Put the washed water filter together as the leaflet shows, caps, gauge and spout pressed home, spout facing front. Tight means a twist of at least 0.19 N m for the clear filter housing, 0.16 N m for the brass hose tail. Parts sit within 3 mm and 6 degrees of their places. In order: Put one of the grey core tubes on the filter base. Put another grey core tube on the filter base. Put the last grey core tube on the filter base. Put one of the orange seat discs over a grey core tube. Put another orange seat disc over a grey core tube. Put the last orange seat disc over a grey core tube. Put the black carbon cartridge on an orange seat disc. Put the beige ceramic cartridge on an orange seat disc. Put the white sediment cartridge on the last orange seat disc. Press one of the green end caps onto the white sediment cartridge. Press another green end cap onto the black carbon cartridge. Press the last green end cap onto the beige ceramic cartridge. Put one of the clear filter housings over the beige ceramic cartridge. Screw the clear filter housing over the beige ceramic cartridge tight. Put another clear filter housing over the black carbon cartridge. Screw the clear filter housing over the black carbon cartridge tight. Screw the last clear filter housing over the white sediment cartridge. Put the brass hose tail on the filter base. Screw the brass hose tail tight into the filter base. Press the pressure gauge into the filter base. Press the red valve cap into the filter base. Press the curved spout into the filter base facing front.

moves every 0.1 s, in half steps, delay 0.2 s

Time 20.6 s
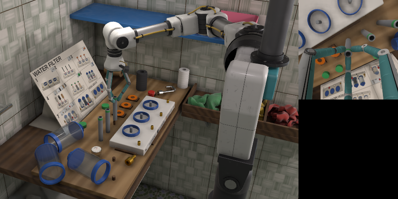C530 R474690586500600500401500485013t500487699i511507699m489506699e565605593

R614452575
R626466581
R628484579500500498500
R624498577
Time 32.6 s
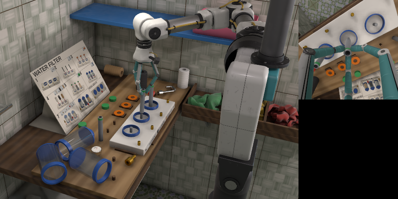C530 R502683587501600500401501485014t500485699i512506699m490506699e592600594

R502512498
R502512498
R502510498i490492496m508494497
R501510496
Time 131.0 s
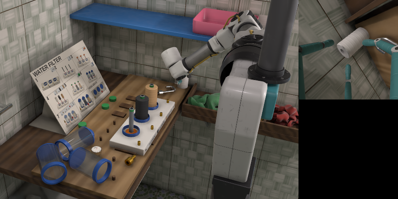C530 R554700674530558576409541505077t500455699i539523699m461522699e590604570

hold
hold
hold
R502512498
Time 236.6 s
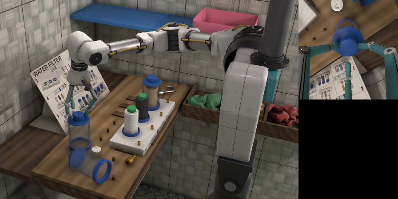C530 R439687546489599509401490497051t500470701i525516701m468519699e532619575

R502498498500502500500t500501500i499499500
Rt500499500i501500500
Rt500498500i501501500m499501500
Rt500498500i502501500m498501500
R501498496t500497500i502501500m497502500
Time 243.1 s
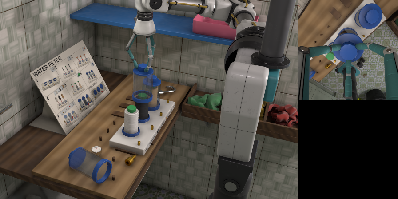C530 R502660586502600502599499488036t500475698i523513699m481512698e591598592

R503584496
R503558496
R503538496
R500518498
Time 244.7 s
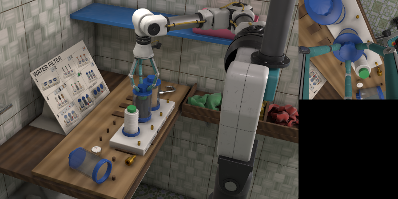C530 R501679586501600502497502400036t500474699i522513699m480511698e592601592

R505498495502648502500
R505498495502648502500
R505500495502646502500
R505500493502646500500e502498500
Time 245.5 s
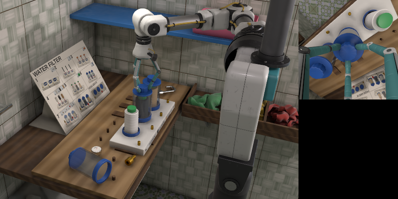C530 R502679587501600502402501518036t500475699i521514699m480511699e592602592

R501498490502646502500
R501500492502646502500
R501500492502646502500
R499498492502646502500
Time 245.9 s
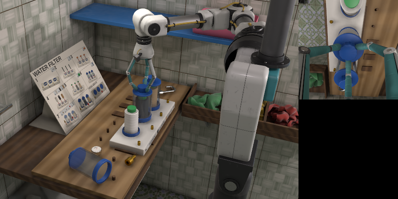C530 R502679587501600502449499586036t500475698i522514699m480512699e592602592

R499498492502646502500
R499500492502646502500
R499500492501646504500e506496499
R499498494502638502500e502492500
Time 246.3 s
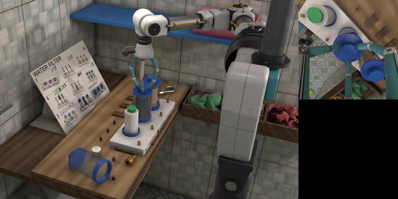C530 R502679586501600501532498595036t500475698i522514699m480512699e592602592

R499498494502600502500t500525492m532479485
hold
R499498496
hold
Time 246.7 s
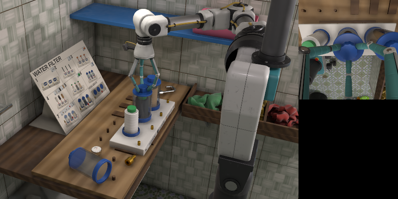C530 R502679586501600502582498557036t500475698i523513699m481512698e593601592

hold
R500496498500500500500
hold
Ri465478485m531478485
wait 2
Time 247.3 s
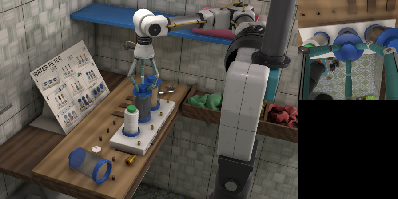C530 R502679586501600501583498555036t500475698i523513699m481512698e593601592

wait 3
Rt501524493i467478486m530480486
R501498496t500512497i484489495m515490495
R499500496500502500500t500499500i500500501m500500501
Ri501500500m499500500
R499500496500500500500t500498500i501501500m499500500
R499500496500498500500t500498500i501500499m499500499
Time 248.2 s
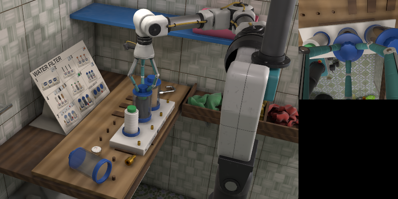C530 R502679586501600501583498555039t500474698i524514700m479513699e593601592

R501500496500488500500t500497500i502501500m498501500
R501498496500450500500t500496501i504502500m494503500
R501498496498408498500m494503500
R502496498498376498500i502500500
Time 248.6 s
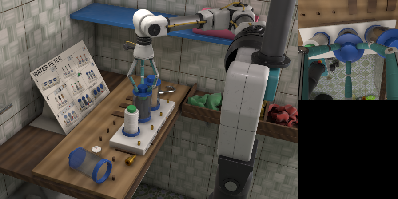C530 R502680586501600501581498558045t500471699i526516700m477514699e593602592

R502498498498364498500t500499500
R502498498498358498500t500499500
R501498496498358498500
R501496496498358498500
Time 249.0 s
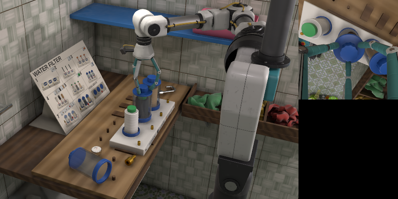C530 R502680586501600501525499597052t500468699i529516700m471517699e592602592

R501496496498358498500e504494501
R500496498498358498500
R500496498498358498500
R500498498498358498500
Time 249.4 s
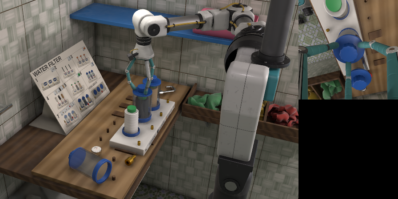C530 R502680586502600501445500583053t500468699i529516700m471517699e592602592

R501498496498358498500
R503498496498358498500
R503496496498358498500
R503498496498358498500
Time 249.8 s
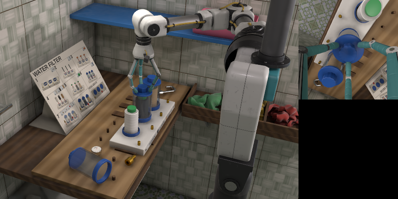C530 R502680586502600501401501515053t500468699i529516700m471517699e592602592

R500498498498358498500e502494500
R500498498498358498500
R500496498498358498500
R501496496498358498500
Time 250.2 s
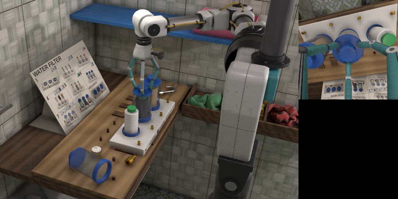C530 R502680586502600502422502437053t500468699i529516700m471517699e592601592

R503498496498358498500
R501498496498358498500
R501496496498358498500
R501496496498358500500
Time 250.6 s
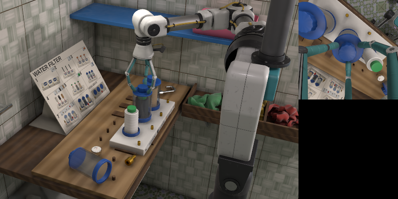C530 R502680586502600502495502400053t500468699i529516700m471517699e592602592

R503496496498358500500
R502498498498358498500e506492501
R502498498498358498500
R500498498498358498500
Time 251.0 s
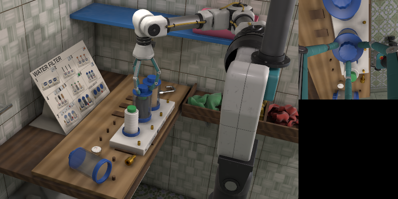C530 R502679586501600501570500429053t500468699i529516700m471517699e593601592

R500496498498364498500
R503496496500404500500
R501496496500448500500
R501498496
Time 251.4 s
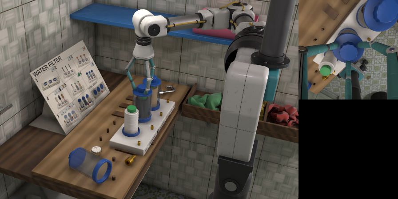C530 R502679586501600501600499502053t500468699i529516700m471517699e592601592

hold
hold
hold
Rt500505500i495498500m503498501
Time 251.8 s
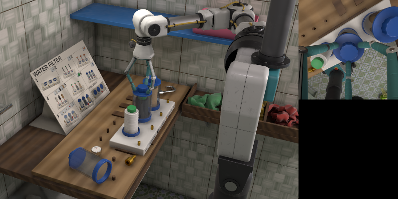C530 R502679586501600501599499516053t500468699i529516700m471517699e592601592

hold
Rt500505500i495497500m504498500
Rt500505500i500499500m505497500
Rt500505500m505497500
Rt500499500m504497500
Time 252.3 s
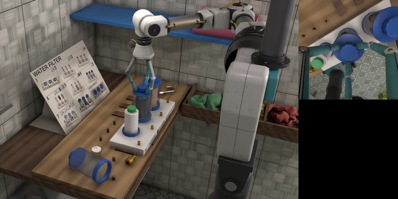C530 R502680586501600501599499516044t500473699i525515700m475515700e592601592

Rt500499500m504497500
Rt500506498i493496498m506496498
Rt500518495i479488493m519489493
Rt500526491i469482488m530483487
R502496498500524500500t500521494i475485491m525486490
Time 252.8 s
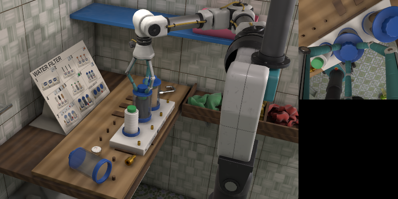C530 R502680586501600501599499516038t500475699i524514699m480512699e592601592

R502496498502570502500
R502496498502610502500i474484491m525484490
R502496498502634502500t500523493i470483489m528483488
R502496498502640502500t500526491i467481487m531481486
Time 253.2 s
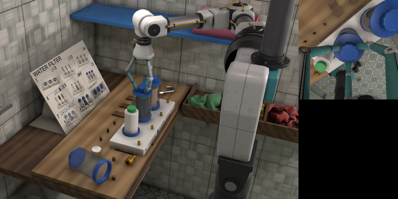C530 R502680586501600501599499485037t500476699i524514699m481512699e593601592

R502496498502642502500t500528490i465481486m533480485
R505496497502642502500e500494500
R505496497502644502500m533481485
R505496497502644500500i467480486
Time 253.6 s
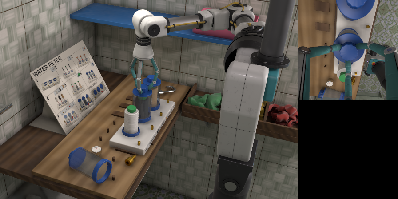C530 R501680586501600502556501417036t500475699i523514699m480511699e592602592

R505496495502644500500
R505496495502642500500
R505496493504642503500
R505496493504642503500
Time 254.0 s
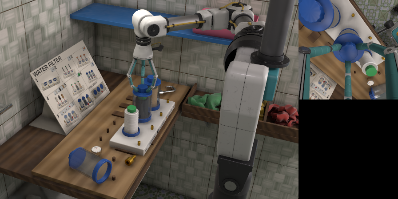C530 R501680587501600501476502403036t500476699i523514699m480511699e592601592

R505496493502644502500
R503496492502644502500
R503496490502642502500e502496500
R501496490502642502500e502496500
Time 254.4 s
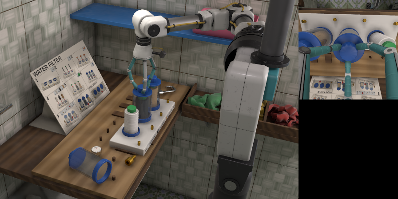C530 R502680587501600502412502453036t500476699i522514699m480511699e592602592

R501496490502642502500e500496500
R501496490502642502500i469478487m535482485
R499496490502642502500
R499496492502642502500
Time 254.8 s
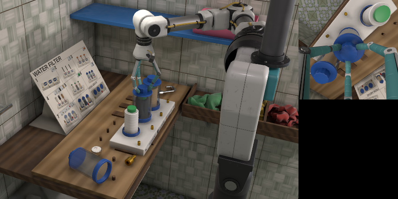C530 R502680587501600502406501534036t500476698i522514699m480511699e592601592

R499496492502642502500
R499496492502642502500
R497496492502644502500
R497496493502644502500
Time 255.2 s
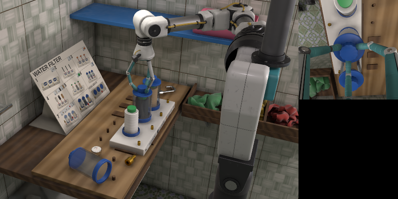C530 R502680587501600502461499592036t500476698i523514699m480512699e593602592

R497496493502642502500e504496501
R497496495502642502500
R499496496502642502500
R498496498502618502500t500527491i466479486m534480484
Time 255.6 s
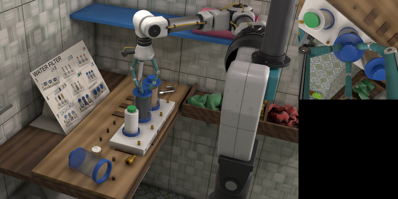C530 R502680586501600502543498590036t500477698i523514699m481512699e592602592

R498496498502574502500
hold
hold
R500496498
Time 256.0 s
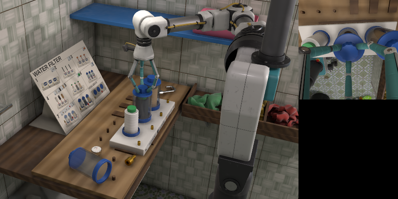C530 R502680586501600502582498557036t500477698i523514699m481512699e592602592

hold
Rt500520494i474484490m526484489
R500496498500500500500t500507498i491494497m509495497
R500496498500502500500t500499500i501500500m500501500
Rt500499500i501501500m499501500
R500496498500500500500t500498500i501501500m499501500
R500496498500498500500t500498500i502501500m499501500
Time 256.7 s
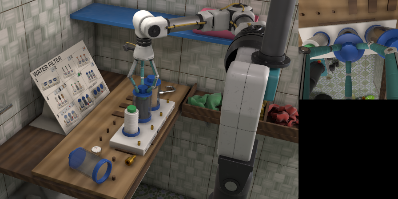C530 R502680586501600502583498556040t500475698i525515699m479513699e592602592

R500496498500488500500t500495500i504502500m495503500
R501498496500450500500t500495501i503501500m493503500
R503498496498408498500m495502500
R503498496498376498500t500498501
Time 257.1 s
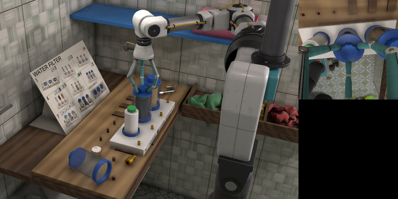C530 R502680586501600502581498559048t500471699i528517699m475516700e592602592

R503498496498362498500t500499500
R501498496498358498500e504494501
R501498496498358498500
R500496498498358498500
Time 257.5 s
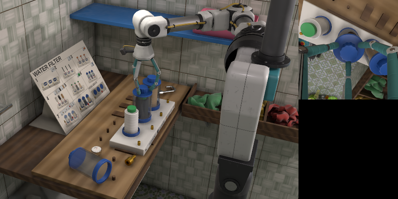C530 R502680586501600501524498597053t500468699i528517699m472517700e592602592

R502498498498358498500
R502496498498358498500
R503498496498358498500
R501498496498358498500
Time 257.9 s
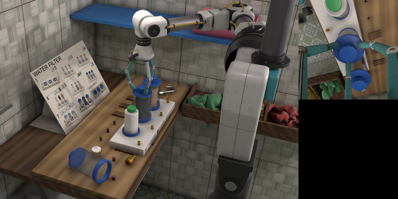C530 R502680586501600501444500583053t500467699i528517699m472517700e592602592

R501498496498358498500
R500496498498358498500e502496500
R500496498498358498500
R501496496498358498500
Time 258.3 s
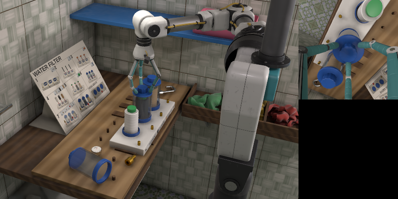C530 R502680586501600501401501514053t500467699i528517699m472517700e592602592

R501498496498358498500
R501498496498358498500
R501498496498358498500
R503498496500358498500e502494500
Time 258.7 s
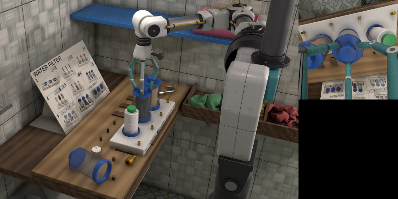C530 R502680586502600501423502436053t500467699i528517699m472517700e592602592

R502496498500358498500
R502496498498358498500
R501496496498358498500
R501496496498358498500
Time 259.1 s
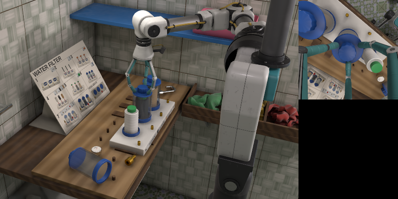C530 R502680586501600502495502400053t500467699i528517699m472517700e592601592

R501498496498358498500
R502498498498358498500
R502498498498358498500
R500496498498358498500
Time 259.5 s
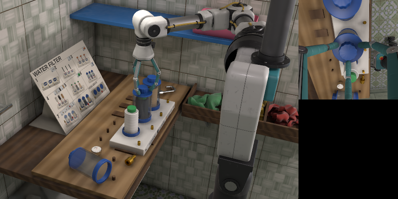C530 R502680586501600502571500429053t500467699i528517699m472517700e592602592

R501496496498366500500e502492500
R501496496498404500500
hold
R502498498
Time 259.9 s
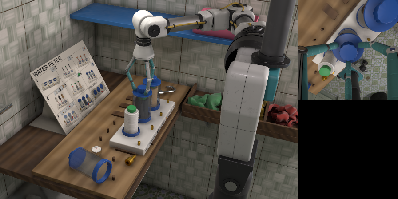C530 R502680586501600501600499502053t500467699i528517699m472517700e592601592

hold
hold
hold
Rt500505500i496497500m504497500
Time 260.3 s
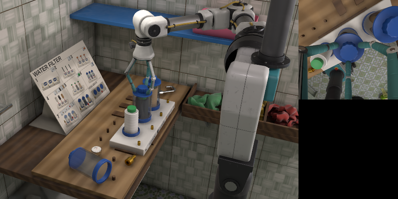C530 R502680586501600501599499516053t500467699i528517699m472517700e592601592

hold
Rt500505500m504497500
Rt500505500i496498500m504498500
Ri496498500m504498500
Rt500499500i500501500m504498500
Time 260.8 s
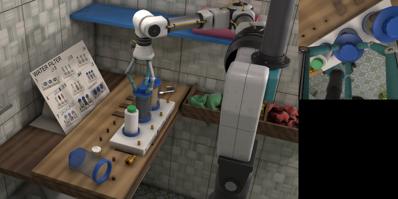C530 R502680586501600501599499516042t500473699i525514699m476513699e592601592

Rt500499500i501500500m501500500
Rt500511497i487492496m512493496
Rt500521494i475485491m524486491
Rt500529490i464479485m534480485
R501496496502524500500t500521494i474485491m525486491
R501496496502568500500t500519494i475485491m523487491
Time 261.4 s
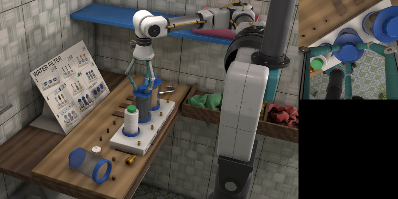C530 R502680586501600501599499516036t500476699i523514699m480512699e592601592

R502496498502610502500t500520494i473484490m525485490
R502496498502632502500t500519494i475485491m523486491
R502496498502640502500i475486491
R503496496502642502500t500521494i473485491m525485491
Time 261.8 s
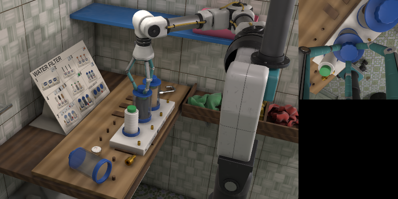C530 R502680586501600501594500465037t500475699i523513699m480512699e592601592

R503496496502644502500t500524493i470483489m528484489
R505496497502642502500t500526491i467481486m531482486
R505496497502642500500t500528490i466481485m533481485e502498500
R505496495502642500500i466481486
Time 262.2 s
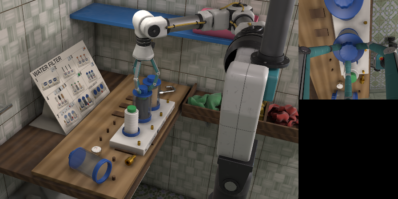C530 R501680586501600501537501407036t500475699i523513699m480511699e592602592

R503496494502644500500
R503496494504642503500
R503496492502642502500
R503496492502642502500i468479486m534482485
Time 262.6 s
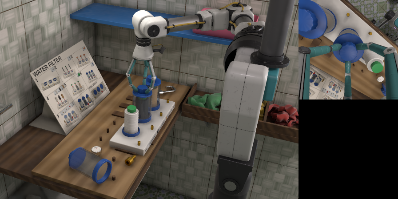C530 R501681587501600502456502410036t500475699i522514699m479511699e592602592

R503496492502642502500e500496500
R503496492502642500500e502496500
R503496490502642500500e502498500
R501496490502642502500
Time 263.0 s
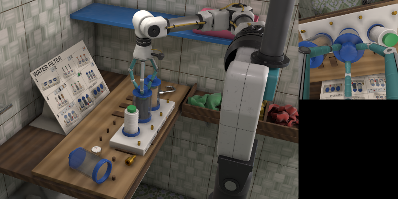C530 R502681587501600502404502472036t500476699i522514699m479511699e592602592

R501496490502642502500
R501496492502642502500
R499496492502642502500
R499496492502642502500
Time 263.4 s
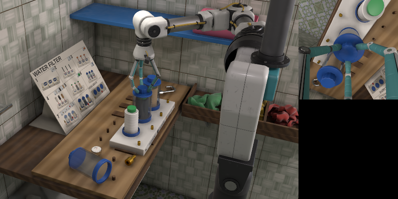C530 R502681587501600502415500552036t500476698i522514699m480512699e593602592

R499496492502642502500e502496500
R499496492502642502500e500496500
R499496494502642502500e500496500
R499496494502642502500
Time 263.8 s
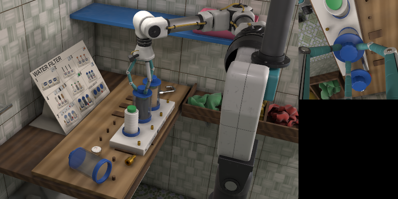C530 R502681586501600502481499598036t500476698i522514699m480512699e593602592

R499496496502644502500
R499496496502644502500
R499496496502618502500
R499496496502572502500
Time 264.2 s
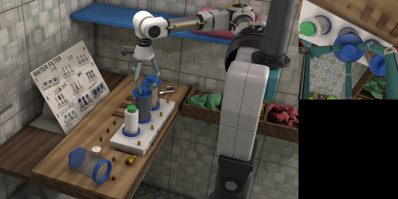C530 R502681586501600501561498579036t500476698i523514699m480512699e592602592

hold
R500496498500510500500t500526492i467478486m534481485
R500496498500502500500
hold
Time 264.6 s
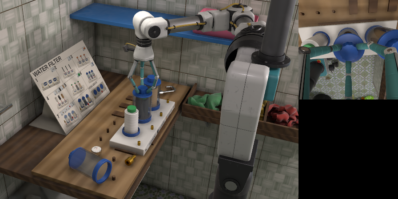C530 R502681586501600502582498557036t500476698i523514699m480512699e592603592

Rt500520494i474483490m526485489
Rt500507499i491494498m509495498
R500496498500502500500t500499500i501500500m499500500
Rt500499500i501500500m499501500
R500496498500500500500t500498500i501501500m499501500
R500498498500498500500t500498500i501501500m499501500
